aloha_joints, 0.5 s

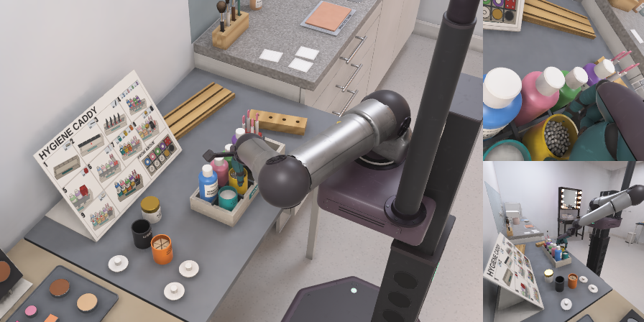R joints -75 82 -56 123 97 20 8, 422 33 107, 0 0 -100, 61 -79 0, 31, tips 15 15 124, 16 77 125, 7 44 63, -10 42 56, -22 41 51. Torso joints 817. Base. Camera -170 1067 1357, 35 -61 -71, -87 -49 0
[-1.313, 1.423, -0.979, 2.153, 1.685, 0.354, 0.142, 0.32, 0.015, 0.015, 0.124, 0.016, 0.077, 0.125, 0.007, 0.044, 0.063, -0.010, 0.042, 0.056, -0.022, 0.041, 0.051, 0.817, 0.000, 0.000, 0.000]

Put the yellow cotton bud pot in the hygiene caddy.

[-1.304, 1.453, -0.952, 2.135, 1.737, 0.343, 0.119, 0.16, 0.016, 0.028, 0.122, 0.017, 0.064, 0.123, 0.007, 0.044, 0.063, -0.010, 0.042, 0.056, -0.021, 0.041, 0.051, 0.817, 0.000, 0.000, 0.000]
